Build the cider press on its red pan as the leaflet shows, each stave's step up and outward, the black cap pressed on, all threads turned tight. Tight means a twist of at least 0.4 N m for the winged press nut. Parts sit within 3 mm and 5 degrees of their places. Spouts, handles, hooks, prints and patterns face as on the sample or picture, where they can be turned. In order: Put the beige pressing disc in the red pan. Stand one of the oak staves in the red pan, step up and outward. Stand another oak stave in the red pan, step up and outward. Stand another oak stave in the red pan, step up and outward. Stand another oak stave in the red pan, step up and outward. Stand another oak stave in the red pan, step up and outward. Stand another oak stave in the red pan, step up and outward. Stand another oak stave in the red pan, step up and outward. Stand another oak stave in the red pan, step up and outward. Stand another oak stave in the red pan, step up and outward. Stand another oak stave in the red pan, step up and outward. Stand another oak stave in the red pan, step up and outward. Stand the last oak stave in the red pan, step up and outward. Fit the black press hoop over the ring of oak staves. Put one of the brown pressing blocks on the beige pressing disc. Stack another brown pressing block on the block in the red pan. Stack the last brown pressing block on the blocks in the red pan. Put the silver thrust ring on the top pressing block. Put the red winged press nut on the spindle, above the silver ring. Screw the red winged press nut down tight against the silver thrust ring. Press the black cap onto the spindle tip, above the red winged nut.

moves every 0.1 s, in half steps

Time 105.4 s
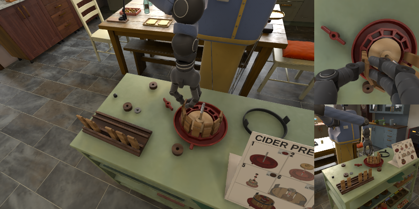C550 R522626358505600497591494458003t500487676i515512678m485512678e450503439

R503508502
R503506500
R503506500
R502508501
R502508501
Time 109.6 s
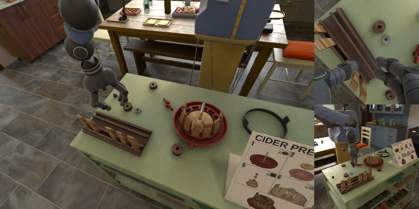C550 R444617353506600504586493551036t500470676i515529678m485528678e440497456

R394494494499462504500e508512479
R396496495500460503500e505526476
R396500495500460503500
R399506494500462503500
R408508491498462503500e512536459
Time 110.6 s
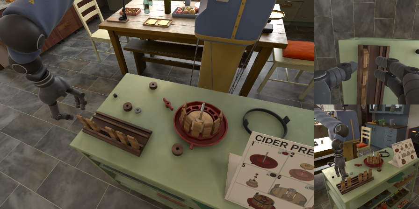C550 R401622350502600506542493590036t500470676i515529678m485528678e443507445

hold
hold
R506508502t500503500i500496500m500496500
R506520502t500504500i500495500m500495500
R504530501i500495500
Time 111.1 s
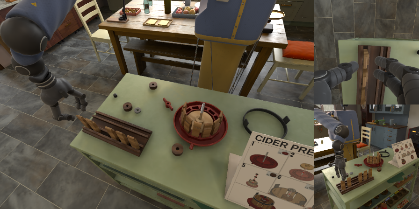C550 R402624350502600506542494590031t500472676i515526678m485526678e443509445

R504532501t500504500i500495500m500495500
R504528501t500504500i500495500m500495500
R503520502i500495500m500495500e495534494
R503510502t500504500i500495500m500495500
Rt500504500i500495500m500495500
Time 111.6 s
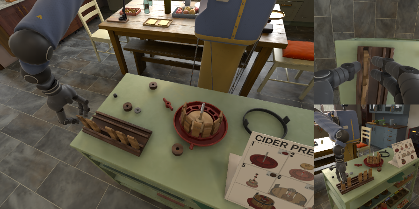C550 R402632350502600506542494590019t500477676i515519678m485519678e441514445

Ri500495500m500495500
Rt500504501i500495500m500495500
Rt500504501i500495500m500495500
Rt500504500i500495500m500495500
Rt500505500i500495500m500495500
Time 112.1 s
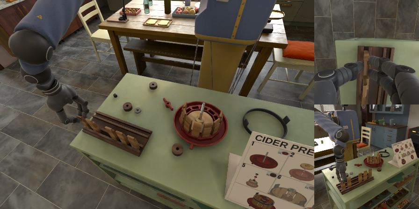C550 R402632350502600506542494590007t500483677i515512678m485512678e441514445

Rt500503499i500498499m500498499
R503494502t500509496i500494497m500494497
R503480502t500515493i500490495m500490495
R503458502t500517492i500488494m500488494
R503428502500504500500i500488495m500488495
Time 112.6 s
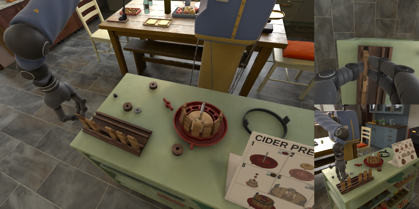C550 R402626350502600506543494590003t500485676i515511678m485511678e441512446

R503404502500508500500i500488495
R509390501500510500500
R519392501500512500500
R539398501500516500500
R562410502501516498500e519454504
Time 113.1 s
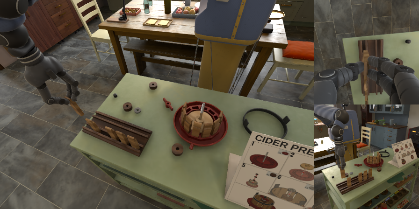C550 R408599350502600505553495585003t500485676i515511678m485511678e444498449

R584428503501514498500e521448508
R598446503502514501500e520450509
R608464503502516501500e510468510
R611476503501516498500e506480509
R611486503500516497500e512474504
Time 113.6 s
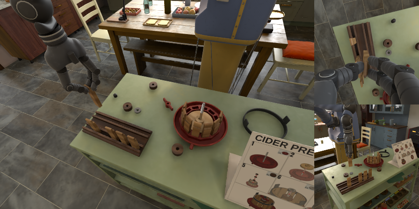C550 R434588351502600505565495576003t500485676i515511678m485511678e447485455

R612490501500516497500e514476500
R614490502501514498500
R614492502501514498500
R614492502500516497500
R614492502500516497500e517486490
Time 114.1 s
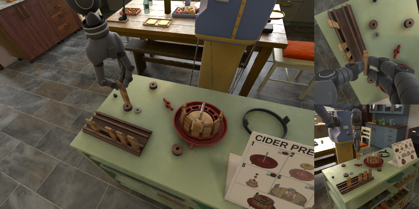C550 R464586351503600504575495566003t500485676i515511678m485511678e449480456

R614490502501516498500e530472485
R616488502501516498500e525482481
R614492502500514497500e517498480
R612492501500514497500e516502477
R611492503501516498500e518504471
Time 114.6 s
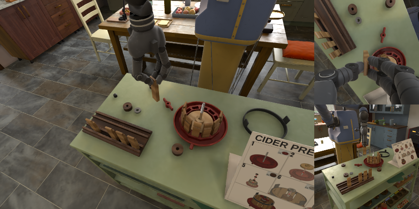C550 R494584351503600504584495554003t500485676i515511678m485511678e457475452

R614490502501516498500e520504468
R614492502500514497500e528500468
R614490502500514497500e544478472
R614490502500516500500e548476470
R615490503500516500500e541490463
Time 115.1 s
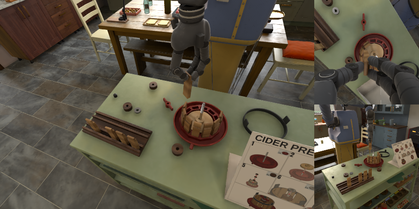C550 R525583351503600503591496542003t500485676i515511678m485511678e467470444

R614498502501516498500e534506458
R609506501500514497500e534514455
R605522501500514497500e533522453
R599538502501516498500e531530449
R587562502501516498500e525544444
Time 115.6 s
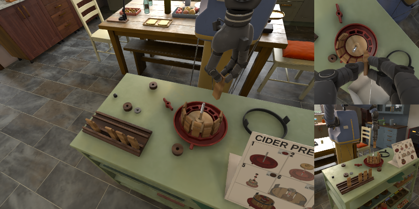C550 R552589352504600503596495528003t500485676i515511678m485511678e478473431

R563582501498516499500e513556448
R533596501498514499500e497566456
R515604503498514499500e488572462
R503598502498514499500e486570468
R502588501500512500500
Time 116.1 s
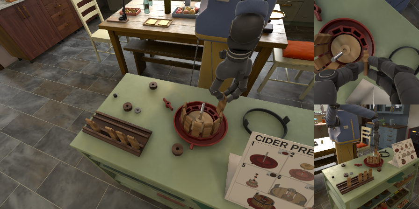C550 R559616352504600502599495515003t500485676i515510678m485511678e479489420

R503562500500508500500e485562480
R504538501e485548487
R502516501
hold
hold
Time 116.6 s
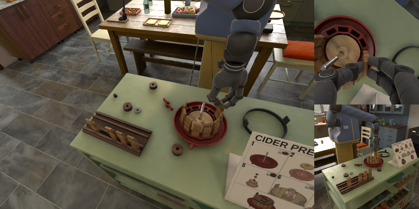C550 R559623352505600502599495512003t500485676i515511678m485511678e477498416

hold
hold
R502500501498504499500
R500504503498508499500
R500506503498508499500
R503506502
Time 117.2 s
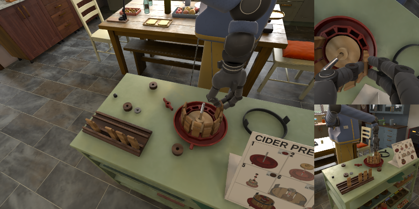C550 R558624352505600500600495508003t500485676i515511678m485511678e475499417

R503508502
R503508502
R503508500
R503506500
R502506501
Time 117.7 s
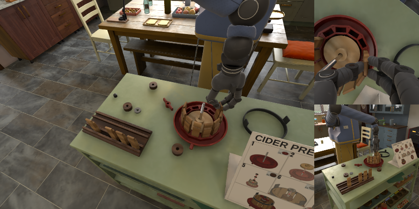C550 R558627352506600500600494508003t500485676i515510678m485511678e475501416

R502506501
R503508502
R503508502
R502506501
R503506500
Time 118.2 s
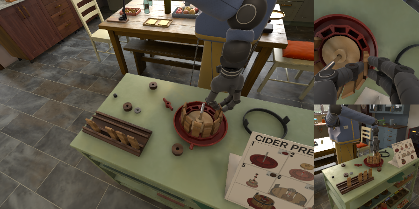C550 R558630352506600500600494508003t500485676i515510678m485511678e475503416

hold
hold
Rt500515494m500487495
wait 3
R502500501
hold
hold
Rt500508497i500494498m500493497
Rt500500499i500499500m500499500
Rt500498500i500501500m500501500
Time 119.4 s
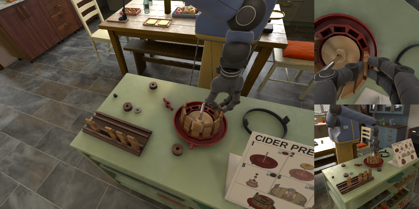C550 R558630352506600500600494508004t500484676i515511678m485511678e475503416

Rt500498500i500503500m500503500
Rt500498500i500504500m500503500
Ri500503500
Ri500503500m500503500
Rt500501500m500503500
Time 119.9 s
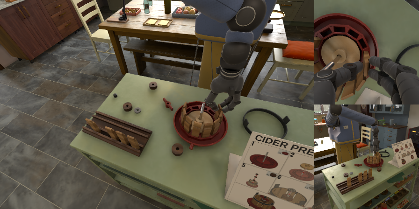C550 R558631352505600500600494508011t500481676i515515678m485514678e475504415

hold
hold
R503480502t500492500i500509500m500509500
R500460503t500488500i500512500m500512500
R490434500500496500500i500511500e495460521
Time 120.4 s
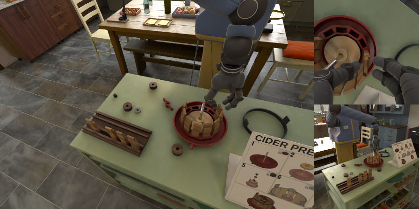C550 R558625352506600500600494508029t500474677i515524678m485525678e475501417

R476420500500492500500e490448532
R447426499500486500500e478454541
R419446497502480501500e464468548
R400466496502478501500e459480547
R394482494500478500500e459488544
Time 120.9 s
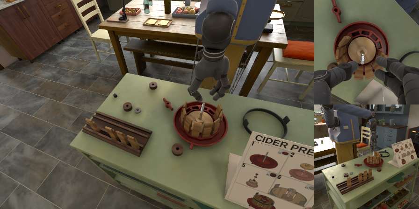C550 R538610351506600501597494524036t500470676i515528678m485528678e467490428

R394492494500478500500e458494542
R396500495500480503500e463500535
R393502495500480503500e467500533
R393502495499478502500e470500532
R393502495499478502500e474502530
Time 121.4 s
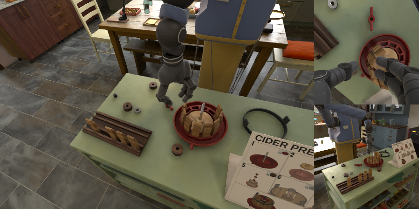C550 R508611349506600503590494543036t500470676i515528678m485528678e457489440

R393504495500478503500e478504524
R395504497500480503500e481504521
R393504495499480502500e483502517
R393504495499478502500
R394502494499478502500e479522512
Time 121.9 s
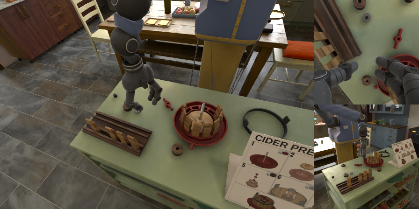C550 R478613348505600504579493561036t500470676i515528678m485528678e451489446

R394502494500478503500e477536505
R393504495500480503500e483526503
R395504497500480503500
R395502497498478503500
R396502495498478503500e493524493
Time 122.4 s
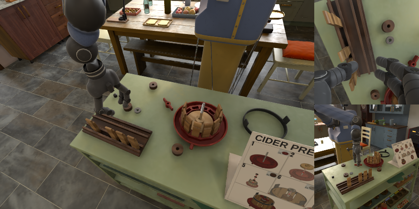C550 R448614346504600505565494575036t500470676i515528678m485528678e447493449

R393504495500478503500e493538485
R393508495500478503500e498536479
R396512495499478502500e506528475
R406516495498478503500e502538472
R422520496499480504500e500550473
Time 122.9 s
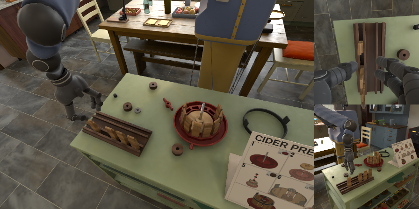C550 R420618345503600506548494587036t500470676i515528678m485528678e446501445

R447524499500484503500
R476522500500490503500
R494512501499494502500
R502500501499498502500
hold
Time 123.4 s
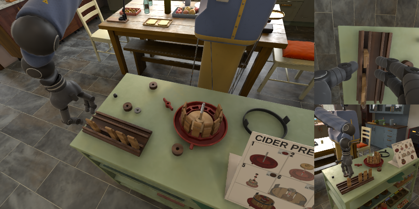C550 R414622345502600506542494591036t500470676i515528678m485528678e446506443

hold
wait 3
R504494501
hold
hold
hold
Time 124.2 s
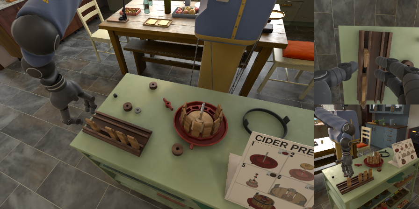C550 R414622344502600506542494590036t500470676i515528678m485528678e446506443

R503508502t500505500i500495500m500495500
R502520504
R500530503t500505500m500495500
R502532501t500505500i500495500m500495500
R503528502t500505500i500495500m500495500
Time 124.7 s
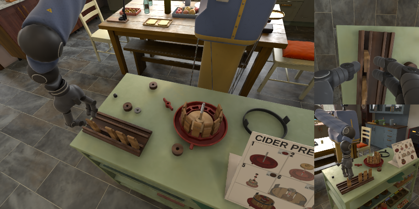C550 R414629344502600506542494590024t500476676i515523678m485523678e445509442

R503518502t500505500i500495500m500495500e496530492
R503508502t500505500i500495500m500495500e497528490
R503502502t500505500i500495500m500495500
Rt500505500i500495500m500495500
Rt500505500i500495500m500495500
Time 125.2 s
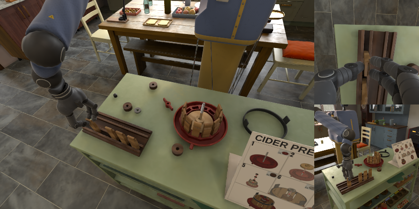C550 R414632345502600506542494590009t500484676i515516678m485515678e444512442

Rt500505500i500495500m500495500
Rt500501500i500499500m500499500
Rt500506497i500496498m500495498
Rt500512494i500491496m500491496
R503494502t500516492i500487494m500487494
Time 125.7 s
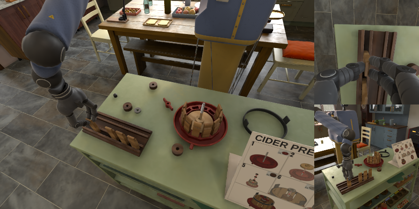C550 R414632345502600506542494590004t500487676i515513678m485513678e444512442

R503478502i500488495
R506458502t500515493i500488495
R522436503500502500500
R543424506500504500500
R571430511500506500500
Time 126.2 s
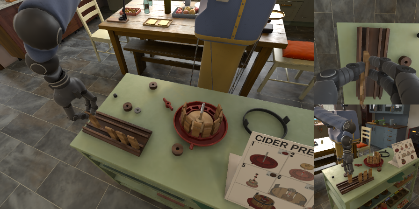C550 R420618345502600505544494590003t500487676i515513678m485513678e444505445

R594444513500508500500
R606458513503510500500e504474512
R611466513501510498500e505478506
R611474513501510498500e504486505
R611478513501510498500e504492501
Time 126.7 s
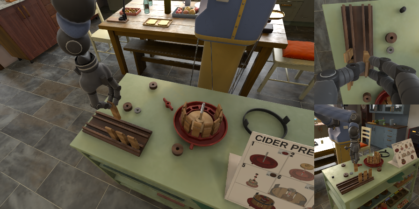C550 R448609348502600505552495585003t500487676i515513678m485513678e444496452

R614478515501510498500e505494496
R613478514501510498500e515478493
R613478514501510498500e525466488
R614478515501510498500e524474487
R616480513501510498500e518488486
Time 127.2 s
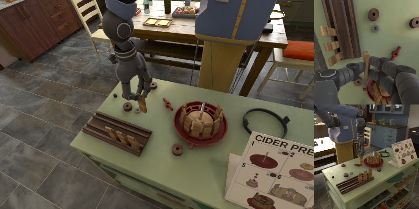C550 R479604352502600505560495580003t500487676i515513678m485513678e448489451

R613478514501510498500e515494482
R610480514501510498500e518496478
R613480514501510498500e529478479
R613478514502510497500e541464477
R614478515501510498500e539472476
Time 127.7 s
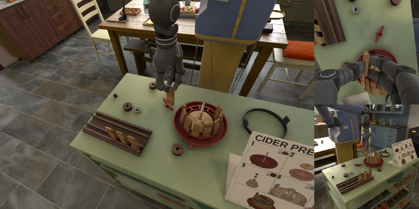C550 R508598356502600505567495574003t500487676i515513678m485512678e456482446

R614478515501510498500e531488473
R613480514500510497500e529496469
R611486513500510497500e531498466
R613494514501510498500e535504461
R611510513501510498500e537514455
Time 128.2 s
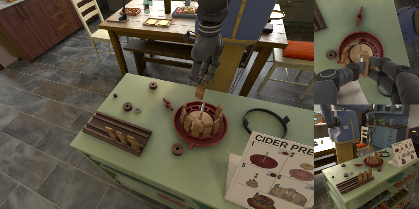C550 R538596359503600504574495567003t500487676i515513678m485512678e466479437

R604532512501510498500e533526450
R582560509501510498500e521542449
R557582506500508497500e512558452
R531592505498508499500e501564461
R512586504500508500500e493562468
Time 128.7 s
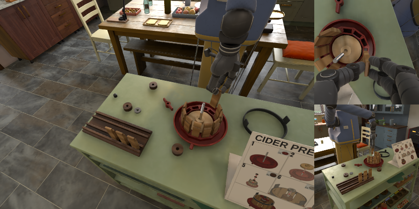C550 R554615361503600505579495560003t500487676i515513678m485512678e473489424

R503564502e491548479
R502540501498502499500e493530490
R502516501
R503502502
hold
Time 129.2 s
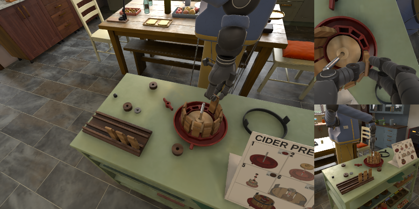C550 R554623361504600504580494559003t500487676i515513678m485512678e472496421

hold
R503500500
R500502500502498497500
R500504500503496495500
R500508500
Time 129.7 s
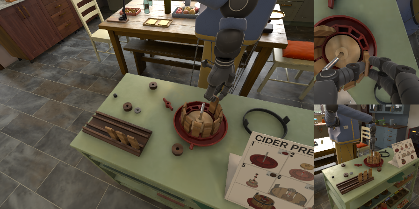C550 R554624361506600506579492561003t500487676i515513678m485512678e471497421

R502508501
R504508501
R504508501
R502508501
R502508501
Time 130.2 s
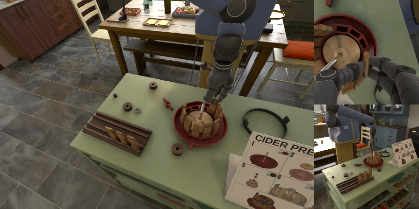C550 R554627361506600506579491561003t500487676i515513678m485512678e471499421

R502508501
R502510501
R502510501
R503508502
hold
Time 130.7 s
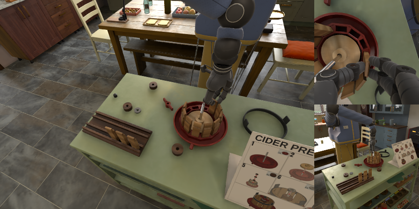C550 R554630361506600506579492561003t500487676i515513678m485512678e470502420

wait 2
Rt500507497i500493498m500494498
Rt500501500i500499500m500499500
Rt500499500i500501500m500502500
Rt500498500i500503500m500503500
Rt500498499
hold
